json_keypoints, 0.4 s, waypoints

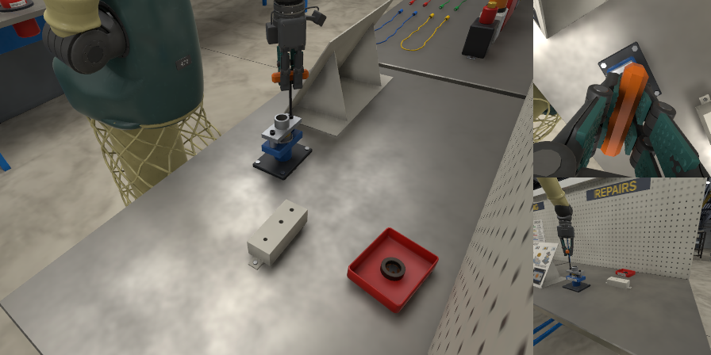R 605 -35 1074, 0 1 -100, 69 -72 -1, 16. Base. Camera 1015 -677 1458, -46 58 -67, 82 57 -6
{"arm": {"points": [605.1, -35.7, 1194.5, 592.2, -21.6, 1074.6, 617.2, -48.0, 1074.3]}, "base": [0.0, 0.0, 0.000]}

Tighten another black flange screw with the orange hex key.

{"arm": {"points": [604.8, -34.7, 1204.5, 595.2, -31.3, 1084.5, 614.1, -37.7, 1084.5]}, "base": [0.0, 0.1, 0.000]}
